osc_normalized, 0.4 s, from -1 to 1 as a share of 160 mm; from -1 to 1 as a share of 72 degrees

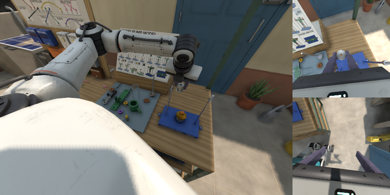R 337 -381 368, 0 0 -100, 0 -100 0, 128. L 558 227 211, 49 11 -87, 22 -98 0, 38. Base. Head 45 46. Camera 128 57 552, 50 49 -71, 70 -71 0

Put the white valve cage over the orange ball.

[0.000, 0.000, 0.000, 0.000, 0.000, 0.000, -1.00, -0.233, -0.390, -0.281, 0.000, 0.000, 0.000, 0.56, 0.000, 0.000, 0.000, 0.000, 0.000]
